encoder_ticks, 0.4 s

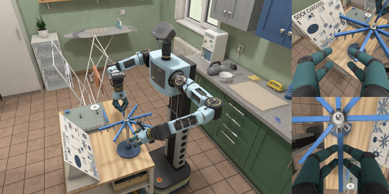R joints 80 6 -70 89 79 -102 83, 428 70 310, 1 11 -99, 100 -6 0, 5, tips 19 -10 130, 19 11 131, -19 11 130, -19 -11 130. L joints 52 93 -54 97 137 -62 21, 477 370 330, 38 -67 -64, -87 -49 0, 34, tips 18 25 131, 19 -25 131, -19 -25 131, -19 25 131. Torso joints 852. Base. Camera 792 1107 1155, -38 -73 -57, -88 47 -1
2953,2116,1251,3060,2952,891,2988,5,19,-10,130,19,11,131,-19,11,130,-19,-11,130,2635,3109,1430,3157,3607,1339,2292,34,18,25,131,19,-25,131,-19,-25,131,-19,25,131,852,0,0,2048

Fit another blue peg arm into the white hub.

2951,2095,1248,3042,2947,900,2992,0,19,12,118,19,-22,110,-19,-20,110,-19,20,110,2635,3109,1430,3158,3608,1339,2292,34,18,25,131,19,-25,131,-19,-24,131,-19,25,131,852,0,0,2048
